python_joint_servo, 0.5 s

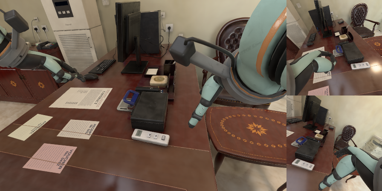R joints 137 60 -77 120 113 -102 151, 507 -22 258, 15 35 -92, 95 -31 4, 81, tips 13 -10 103, 18 89 104, 3 90 105. L joints 132 103 -83 111 133 -86 93, 525 281 272, -5 -50 -86, -94 -27 21, 0, tips 28 -66 80, 24 -92 102, 4 -34 54. Torso joints 96. Camera 271 24 436, 80 23 -55, 23 -97 -8
right.servo_j([2.392, 1.043, -1.338, 2.099, 1.966, -1.789, 2.628])
right.gripper.move(0.081)
right.move_thumb(0.013, -0.010, 0.103)
right.move_index(0.018, 0.089, 0.104)
right.move_middle(0.003, 0.090, 0.105)
left.servo_j([2.299, 1.801, -1.443, 1.943, 2.322, -1.508, 1.618])
left.gripper.move(0.000)
left.move_thumb(0.028, -0.066, 0.080)
left.move_index(0.024, -0.092, 0.102)
left.move_middle(0.004, -0.034, 0.054)
torso.move(0.096)

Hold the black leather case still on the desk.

right.servo_j([2.174, 0.944, -1.419, 2.081, 1.533, -1.656, 2.942])
left.servo_j([2.057, 1.777, -1.530, 1.897, 2.221, -1.043, 1.592])
